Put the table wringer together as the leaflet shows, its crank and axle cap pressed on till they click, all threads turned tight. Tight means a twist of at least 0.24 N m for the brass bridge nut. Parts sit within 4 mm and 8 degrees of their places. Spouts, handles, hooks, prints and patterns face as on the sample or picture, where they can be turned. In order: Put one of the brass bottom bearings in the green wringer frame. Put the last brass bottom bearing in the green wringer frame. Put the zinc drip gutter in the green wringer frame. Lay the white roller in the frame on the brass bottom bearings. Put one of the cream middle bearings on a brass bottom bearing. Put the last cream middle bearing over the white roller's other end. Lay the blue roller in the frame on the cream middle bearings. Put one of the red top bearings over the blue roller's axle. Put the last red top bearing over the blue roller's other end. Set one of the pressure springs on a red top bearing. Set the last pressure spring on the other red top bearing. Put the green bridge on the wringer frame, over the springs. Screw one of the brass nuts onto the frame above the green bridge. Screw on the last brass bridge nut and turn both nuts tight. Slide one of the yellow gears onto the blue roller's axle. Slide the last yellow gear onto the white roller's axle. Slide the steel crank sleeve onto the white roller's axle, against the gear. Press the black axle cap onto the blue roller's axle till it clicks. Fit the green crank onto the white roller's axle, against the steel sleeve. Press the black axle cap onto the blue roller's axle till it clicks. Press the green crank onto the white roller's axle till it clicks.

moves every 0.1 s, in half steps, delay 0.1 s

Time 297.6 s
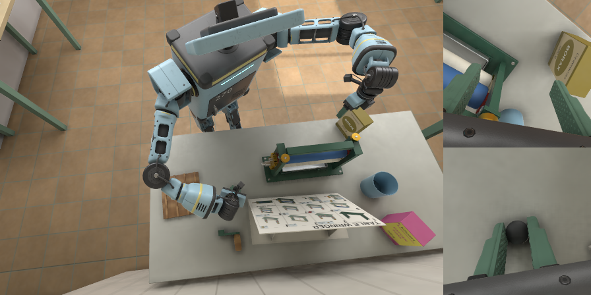C568 R510771306518582554595500469024e433699303 L627701372501600500588499547080e626664447

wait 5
R500482500500496494500
R501464501498490487500
R507452504496480472500
R516450512494470456500
R523452519490466449500
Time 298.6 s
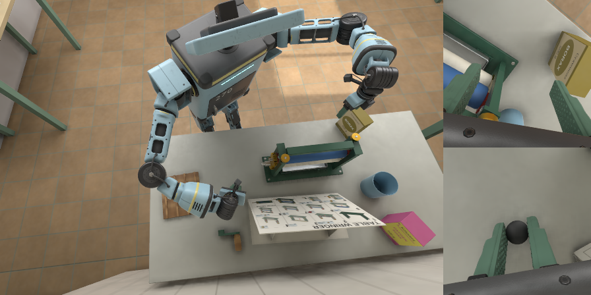C568 R512762307526579555596480483024e428697304 L627701372501600500588499547080e626664447

R529452525487466447500
R531456529484466447500
R531458532483468448500
R531458534480470448500
R528462535477472448500
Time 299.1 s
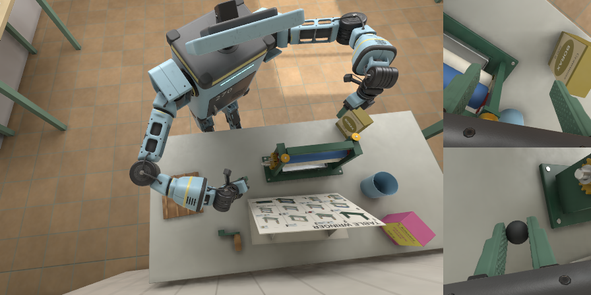C568 R520750315546570554575437518024e421698306 L627701372501600500588499547080e626664447

R528464537474472448500
R528464540474474448500
R529464539472474448500e486504506
R532464536470476450500
R536464531467478450500
